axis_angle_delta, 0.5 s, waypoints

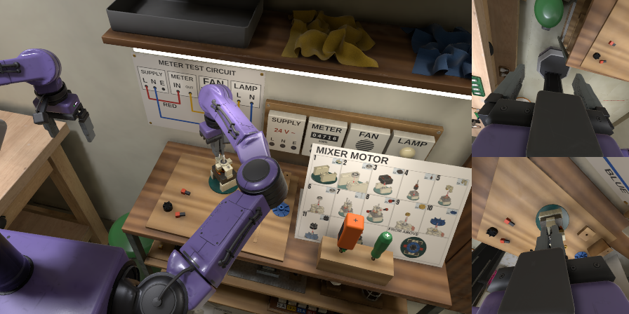R 608 -232 138, 0 0 -100, 66 -76 0, 8. L 465 135 294, 0 0 -100, 0 -100 0, 94. Base. Camera -128 -403 947, 66 10 -74, 16 -99 0

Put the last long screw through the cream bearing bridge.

right position: 0.0 -0.1 -1.7; rotation: 0.32 -0.95 -0.05 0.2; gripper: 0.0
left position: 0.0 0.0 0.0
base: 0.0 0.0 0.0
